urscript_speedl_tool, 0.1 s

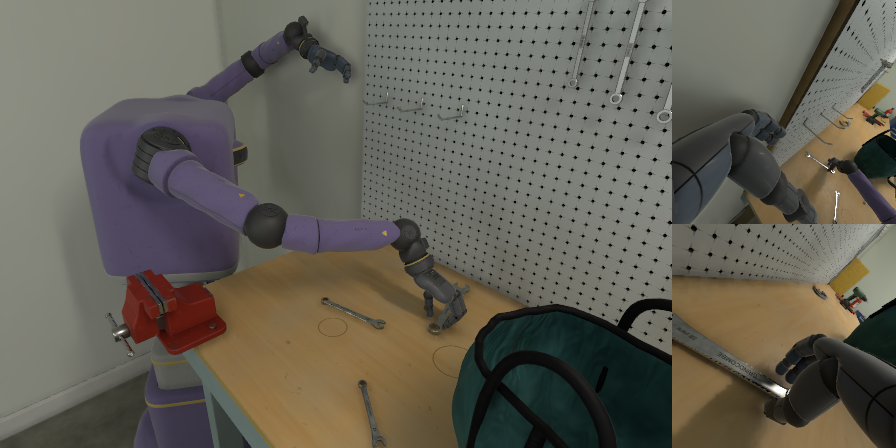R 231 597 769, 0 100 -1, 76 0 -65, 32, tips 17 16 106, 26 64 106, 7 64 106. L -17 144 1294, 4 51 -86, -96 -21 -18, 83, tips 17 11 104, 26 -92 107, 7 -92 107. Camera 620, 0 43 90, 100 0 0

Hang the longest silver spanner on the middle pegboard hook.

speedl(in_tool([-0.009, -0.002, 0.023, 0.00, 0.00, 0.00]), a=5) # right
rq_move(155) # right
set_thumb([0.000, 0.000, 0.000]) # right
set_index([0.000, 0.000, 0.000]) # right
set_middle([0.000, 0.000, 0.000]) # right
speedl(in_tool([0.000, 0.000, 0.000, 0.00, 0.00, 0.00]), a=5) # left
rq_move(0) # left
set_thumb([0.000, 0.000, 0.000]) # left
set_index([0.000, 0.000, 0.000]) # left
set_middle([0.000, 0.000, 0.000]) # left
